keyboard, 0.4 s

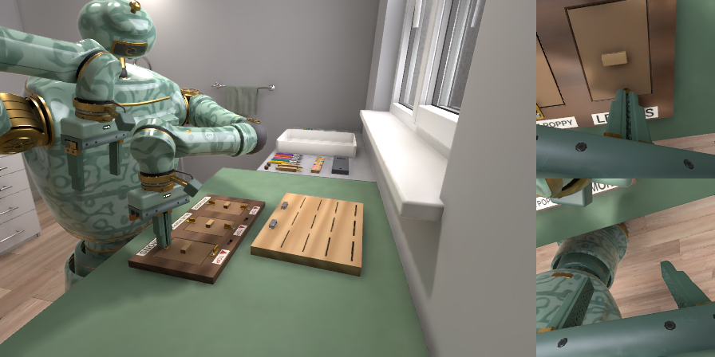R -338 208 572, -15 99 4, -27 0 -96, 84. L -212 342 553, 0 100 -2, -59 -1 -81, 2. Base. Camera 377, 1 34 94, 100 -2 0

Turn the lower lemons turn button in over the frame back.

L> d2 r1 w4 q19 x2
